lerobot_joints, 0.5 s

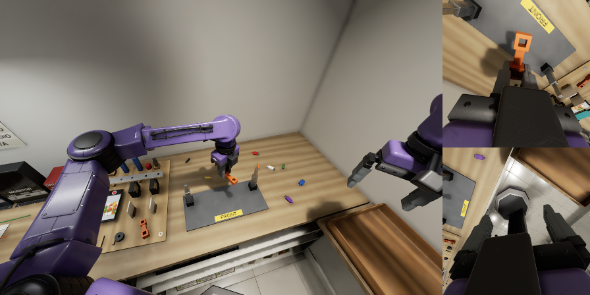R joints 157 63 47 115 80 120 -158, 407 -288 357, 0 0 -100, -34 -94 0, 94. L joints 96 33 86 95 -50 -108 -26, 509 96 189, -1 1 -100, -84 54 1, 23. Torso joints 822. Base. Camera 131 19 683, 71 17 -69, 23 -97 0
{"right_j1.pos": 156.9, "right_j2.pos": 63.1, "right_j3.pos": 47.2, "right_j4.pos": 115.0, "right_j5.pos": 80.3, "right_j6.pos": 120.1, "right_j7.pos": -158.0, "right_grip.pos": 100, "left_j1.pos": 96.3, "left_j2.pos": 32.5, "left_j3.pos": 85.5, "left_j4.pos": 95.2, "left_j5.pos": -50.1, "left_j6.pos": -108.0, "left_j7.pos": -25.9, "left_grip.pos": 24, "t1.pos": 821.7, "forward.pos": 0.0, "left.pos": 0.0, "turn_left.pos": 0.0}

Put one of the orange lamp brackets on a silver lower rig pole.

{"right_j1.pos": 156.8, "right_j2.pos": 63.1, "right_j3.pos": 47.2, "right_j4.pos": 115.0, "right_j5.pos": 80.3, "right_j6.pos": 120.1, "right_j7.pos": -158.0, "right_grip.pos": 100, "left_j1.pos": 91.8, "left_j2.pos": 9.5, "left_j3.pos": 90.7, "left_j4.pos": 67.0, "left_j5.pos": -52.5, "left_j6.pos": -111.6, "left_j7.pos": -52.0, "left_grip.pos": 14, "t1.pos": 822.0, "forward.pos": 0.0, "left.pos": 0.0, "turn_left.pos": 0.0}
